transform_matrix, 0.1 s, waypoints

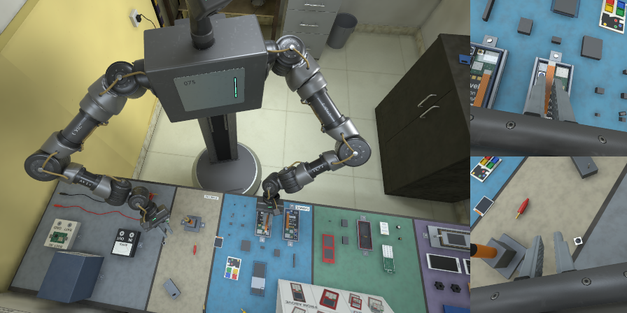R 489 -292 81, 61 28 -74, 41 -91 -1, 16. L 518 137 58, 59 -19 -79, -31 -95 0, 10. Base. Camera 644 2 1113, -40 5 -91, 17 98 -3
right matrix: 0.675 0.415 0.610 0.489 0.304 -0.910 0.282 -0.292 0.672 -0.005 -0.740 0.081; gripper: 0.016
left matrix: 0.747 -0.309 0.588 0.518 -0.244 -0.951 -0.190 0.137 0.618 -0.002 -0.786 0.058; gripper: 0.010
base: 0.000 0.000 0.000

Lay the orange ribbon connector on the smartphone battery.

right matrix: 0.675 0.415 0.610 0.489 0.304 -0.910 0.282 -0.291 0.672 -0.005 -0.740 0.081
left matrix: 0.748 -0.317 0.583 0.485 -0.246 -0.948 -0.200 0.121 0.616 0.007 -0.787 0.043
base: 0.000 0.000 -0.001
